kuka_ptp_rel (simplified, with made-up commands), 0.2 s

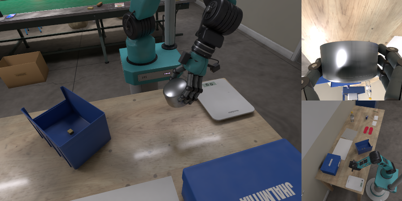R joints -26 30 108 40 43 -12, 459 41 1010, 9 -49 -87, 98 18 0, 79, tips 0 -50 121, 19 44 123, 0 44 123, -19 40 123. Camera 869 -121 1360, -74 13 -66, 22 97 -5

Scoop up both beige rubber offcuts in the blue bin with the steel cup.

PTP_REL {A1 7.58, A2 -3.68, A3 0.72, A4 -4.24, A5 2.64, A6 0.87}
GRIP(64.2)
